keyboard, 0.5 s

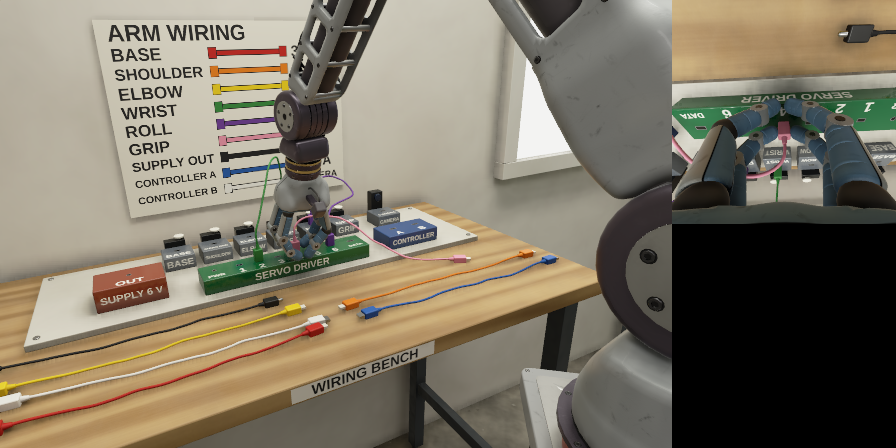R -79 316 768, -12 97 20, -90 -2 -43, 3, tips 18 -11 145, 18 8 145, -18 15 146, -18 -15 146. Camera 376, -1 34 94, 100 4 0

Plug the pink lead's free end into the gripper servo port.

> d2 s4 z18 thumb 0 -1 0 index 0 1 0 middle 0 2 0 ring 0 -2 0
